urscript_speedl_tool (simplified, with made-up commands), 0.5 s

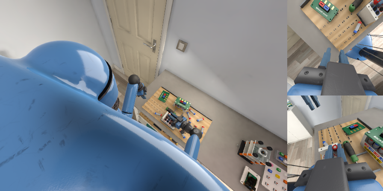R 224 780 242, -56 42 71, 79 0 62, 17. L 8 718 390, 32 95 -2, -6 0 -100, 30. Base. Camera 874, 0 88 48, 100 0 0

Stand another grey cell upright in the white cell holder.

right: speedl(in_tool([-0.015, 0.000, 0.005, 0.00, 0.00, 0.00]), a=5)
right: rq_move(169)
left: speedl(in_tool([0.000, 0.000, 0.000, 0.00, 0.00, 0.00]), a=5)
left: rq_move(175)
set_base([0.000, 0.000, 0.000])
